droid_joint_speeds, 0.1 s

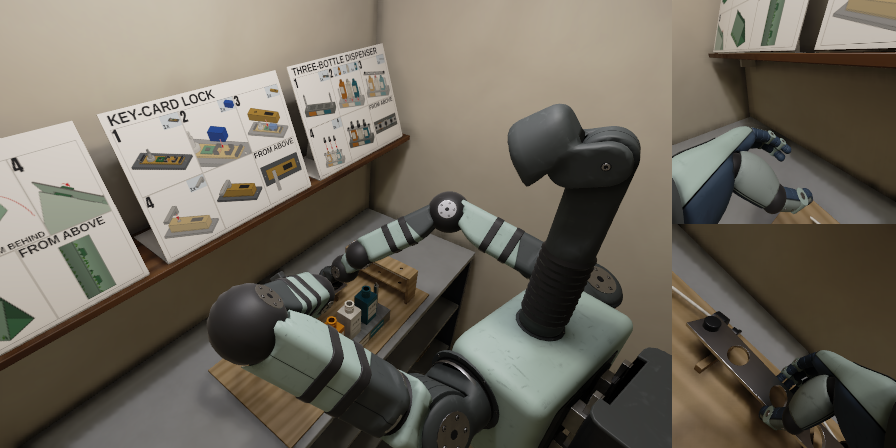R joints 109 -12 45 72 34 5 -7, 586 101 61, 0 12 -99, 98 20 3, 33, tips 13 16 104, 18 61 105, 3 62 105, -11 62 102. L joints 150 40 28 137 73 36 89, 493 340 228, 75 -16 -64, -20 -98 0, 47, tips 13 -9 104, 20 -69 105, 5 -69 105, -8 -34 55. Torso joints 748. Base. Camera -100 490 866, 68 -48 -56, -58 -82 -1

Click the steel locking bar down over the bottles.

[0.64, 0.30, 0.29, 0.88, 0.23, 0.05, 0.29, 0.78, 0.000, 0.000, 0.000, 0.000, 0.000, 0.000, 0.008, -0.011, -0.009, 0.000, 0.000, 0.000, 0.00, 0.00, 0.00, 0.00, 0.00, 0.00, 0.00, 0.41, 0.000, 0.000, 0.000, 0.000, 0.000, 0.000, 0.000, 0.000, 0.000, 0.000, 0.000, 0.000, 0.000, 0.000, 0.000, 0.00]
